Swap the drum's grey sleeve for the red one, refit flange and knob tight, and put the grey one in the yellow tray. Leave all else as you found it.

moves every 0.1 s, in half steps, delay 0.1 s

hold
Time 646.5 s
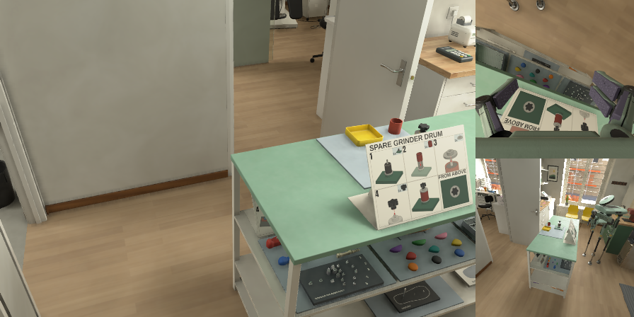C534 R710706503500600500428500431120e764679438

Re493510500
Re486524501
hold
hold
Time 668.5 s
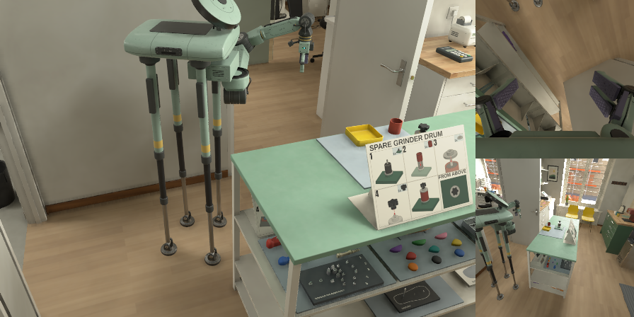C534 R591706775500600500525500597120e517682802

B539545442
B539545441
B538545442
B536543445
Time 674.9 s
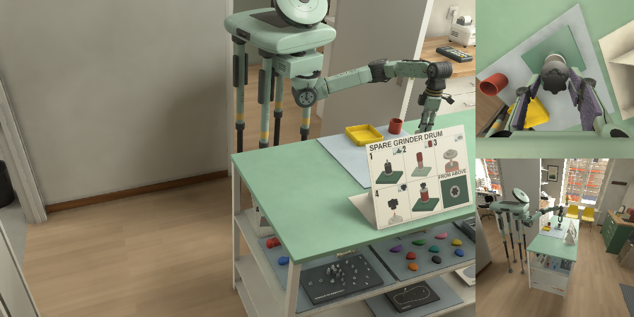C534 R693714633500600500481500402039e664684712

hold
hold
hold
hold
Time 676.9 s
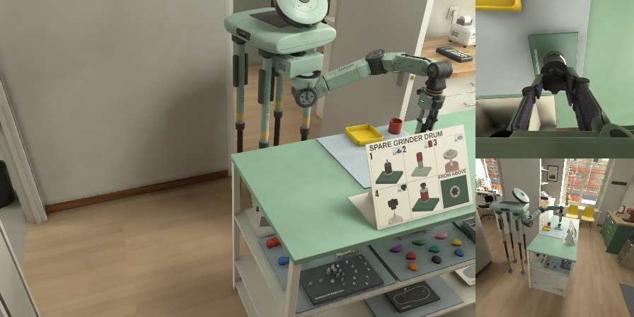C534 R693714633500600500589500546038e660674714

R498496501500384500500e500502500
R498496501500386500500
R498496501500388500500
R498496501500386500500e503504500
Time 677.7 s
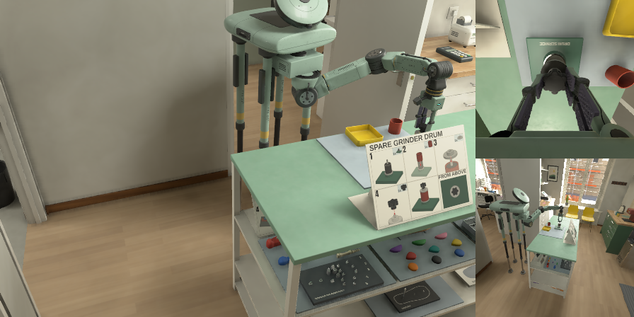C534 R693713633500600500441500580038e660673714

R498494501500384500500
R499494498500384500500
R500494500500392500500e487476500
R500494500500430500500
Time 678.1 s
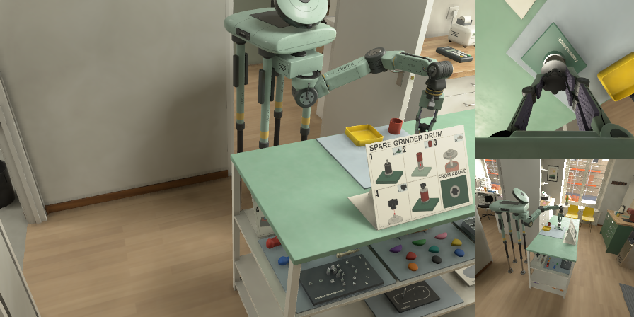C534 R693713633500600500402500521038e658671714

hold
hold
hold
R500494500500500500513
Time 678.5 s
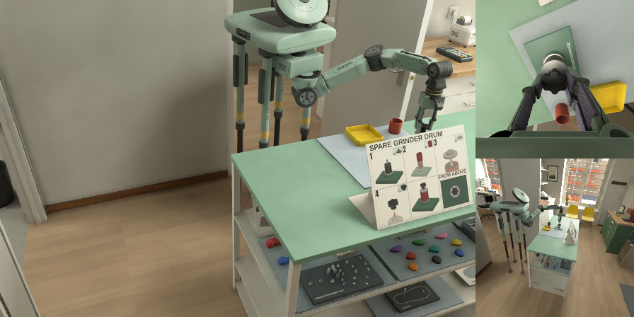C534 R693713633500600500400500501038e658670714

hold
hold
hold
hold
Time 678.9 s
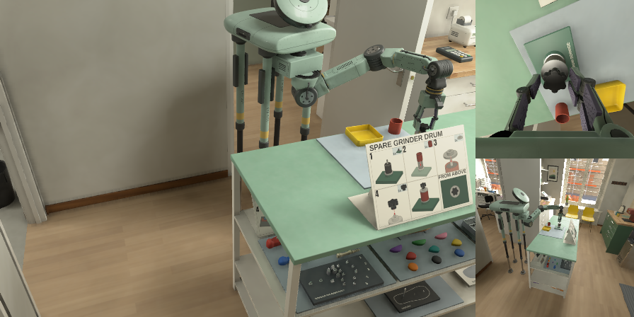C534 R693712633500600500400500501051e658670714

hold
R500500500500524500500
R500500500500568500500
R500500500500600500500e510520500
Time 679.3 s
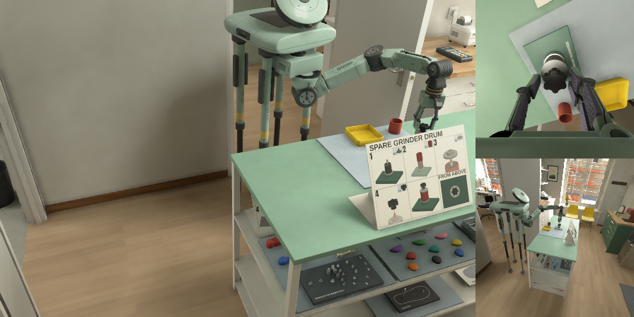C534 R693713633500600500405500530051e658671714

R500502500500610500500
R500500500500614500500e510520500
R500502500500612500500
R500500500500614500500e507518500
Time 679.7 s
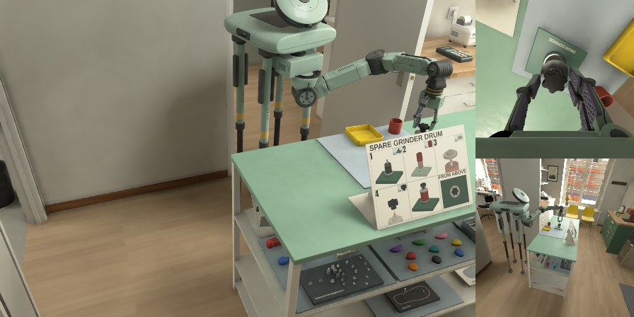C534 R693713633500600500456500590051e661676714

R500502500500610500500
R500500500500612500500
R499502498500614500500e508518497
R499500498500614500500
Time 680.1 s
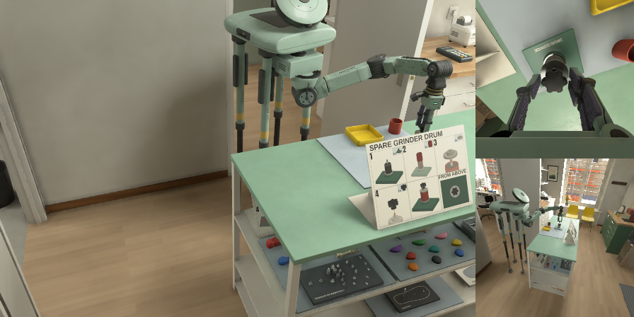C534 R693713633500600500525501597051e663680713

R500500500502612499500e505514496
R500500500500614500500
R500502500500612500500e505514496
R500502500500610500500
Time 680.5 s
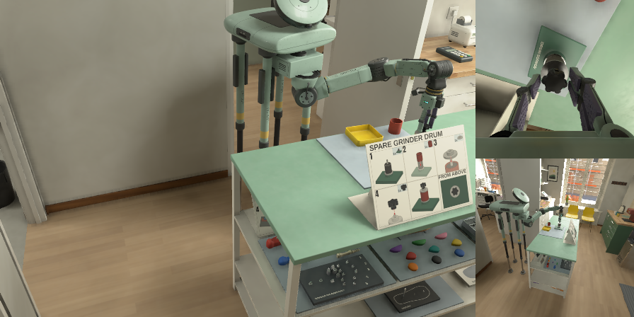C534 R693713633500600500587501549051e664683712

R500500500502612499500e498500501
R500500500500612500500e497490502
R500498500500614500500e497492502
R501500502500612500500
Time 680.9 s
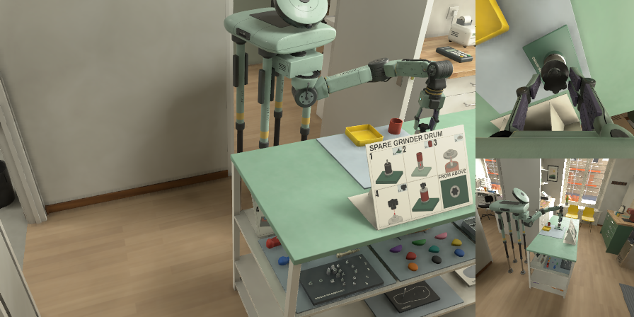C534 R693713633500600500593500462051e664683712

R500502500500612500500e503510498
R500502500500614500500e496492505
R500500500500614500500
R500498500499614498500e502502499
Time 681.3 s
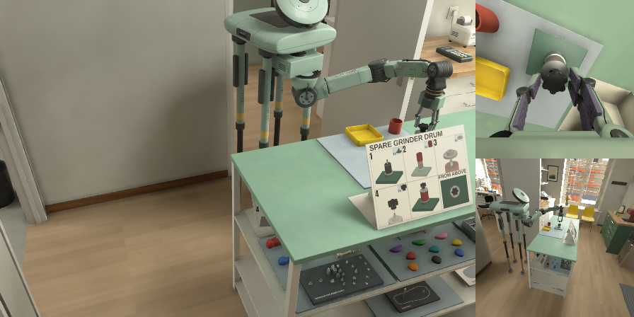C534 R693713633500600500537500407051e664683712

R499502498500612500500
R500502500500612500500e498494504
R500500500500614500500e495488506
R501498502499590498500
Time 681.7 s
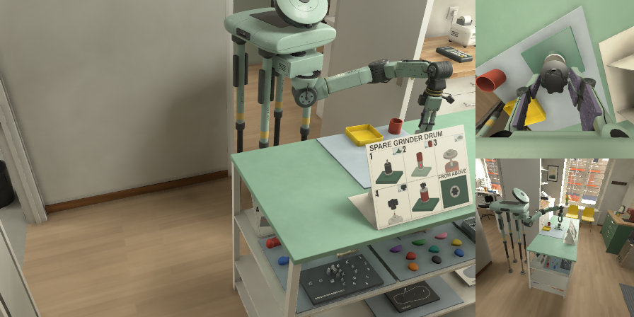C534 R693713633500600500468500405051e664683712

R500500500500548500500
hold
hold
R500500500500498500476
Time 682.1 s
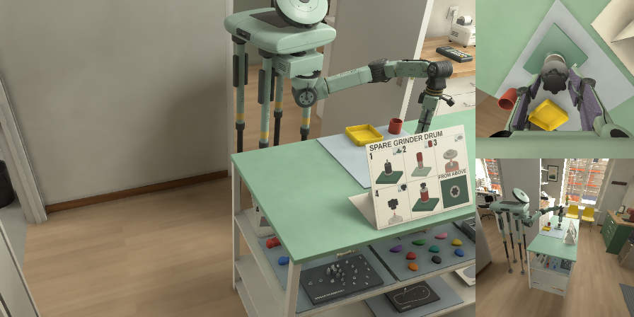C534 R693713633500600500449500414051e664684712

hold
hold
hold
hold
